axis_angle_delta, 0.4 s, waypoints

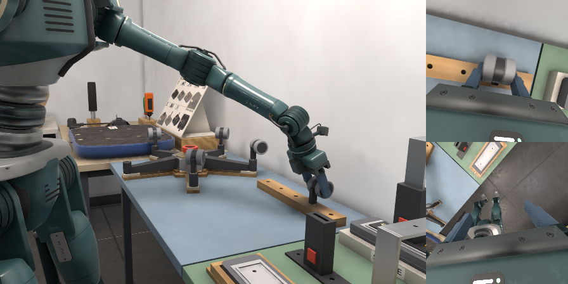R 359 -212 560, 0 0 -100, 0 -100 0, 110. L 651 269 64, 37 21 -90, 50 -86 0, 51. Base. Camera 500 -742 391, -13 97 -20, 99 13 1

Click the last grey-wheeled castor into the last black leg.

right position: 0.1 -0.1 -0.1
left position: 0.2 0.0 4.8; rotation: 0.13 0.86 0.49 0.1; gripper: 4.2
base: 0.0 0.0 0.0
